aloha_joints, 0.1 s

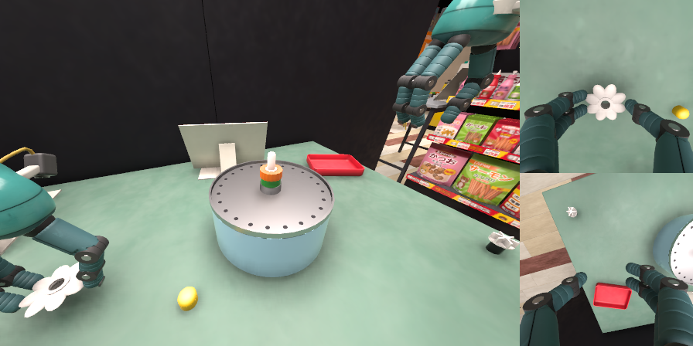R joints 72 87 -49 115 97 -92 -44, 419 -330 195, 0 0 -100, -1 100 0, 55, tips 0 -36 146, 12 35 147, -12 35 147. L joints 82 68 -85 130 -105 72 -8, 345 192 42, 0 -1 -100, 1 -100 1, 52, tips 0 35 145, 12 -34 146, -12 -34 146. Torso joints 459. Base. Head -11 30. Camera 195 -16 250, 85 -16 -50, -19 -98 0
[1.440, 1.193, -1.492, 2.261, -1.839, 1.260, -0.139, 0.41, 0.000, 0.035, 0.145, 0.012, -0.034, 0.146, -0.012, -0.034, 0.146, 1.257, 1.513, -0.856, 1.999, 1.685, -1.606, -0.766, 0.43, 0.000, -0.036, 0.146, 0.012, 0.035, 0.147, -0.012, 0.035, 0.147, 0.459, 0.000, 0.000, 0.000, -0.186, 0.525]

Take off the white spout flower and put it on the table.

[1.417, 1.197, -1.534, 2.249, -1.888, 1.221, -0.141, 0.30, 0.000, 0.029, 0.145, 0.012, -0.030, 0.146, -0.012, -0.030, 0.146, 1.257, 1.512, -0.856, 1.999, 1.684, -1.607, -0.765, 0.44, 0.000, -0.037, 0.146, 0.012, 0.036, 0.147, -0.012, 0.035, 0.147, 0.459, 0.000, 0.000, 0.000, -0.184, 0.524]
